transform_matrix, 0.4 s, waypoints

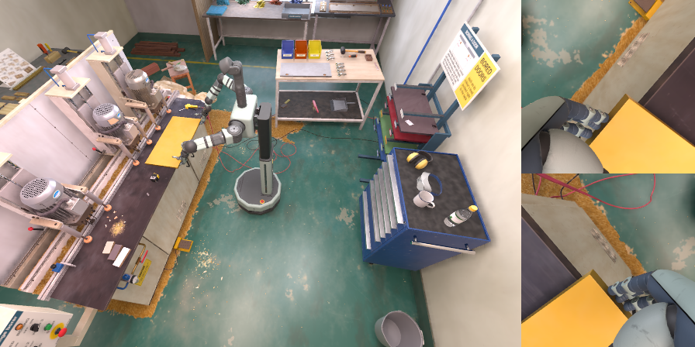R 591 -294 899, 95 -3 -31, -31 2 -95, 81, tips 12 -10 103, 18 90 104, 4 92 105, -10 90 102. L 613 225 897, 95 -3 -33, 32 -2 95, 81, tips 13 11 103, 18 -88 104, 4 -91 105, -11 -90 102. Base. Camera -302 1253 2351, 11 -56 -82, -99 -14 -4
right matrix: -0.040 -0.313 0.949 0.591 -0.999 0.023 -0.035 -0.294 -0.011 -0.950 -0.313 0.899; gripper: 0.081; thumb: 0.012 -0.010 0.103; index: 0.018 0.090 0.104; middle: 0.004 0.092 0.105; ring: -0.010 0.090 0.102
left matrix: 0.037 0.325 0.945 0.613 0.999 -0.023 -0.031 0.225 0.012 0.946 -0.325 0.897; gripper: 0.081; thumb: 0.013 0.011 0.103; index: 0.018 -0.088 0.104; middle: 0.004 -0.091 0.105; ring: -0.011 -0.090 0.102
base: 0.000 0.000 0.000

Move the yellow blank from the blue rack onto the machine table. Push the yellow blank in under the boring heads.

right matrix: -0.044 -0.299 0.953 0.649 -0.999 0.024 -0.038 -0.298 -0.012 -0.954 -0.300 0.900; thumb: 0.012 -0.010 0.104; index: 0.018 0.088 0.105; middle: 0.004 0.087 0.106
left matrix: 0.039 0.311 0.950 0.674 0.999 -0.024 -0.033 0.221 0.012 0.950 -0.311 0.898; index: 0.018 -0.090 0.104; middle: 0.004 -0.088 0.106
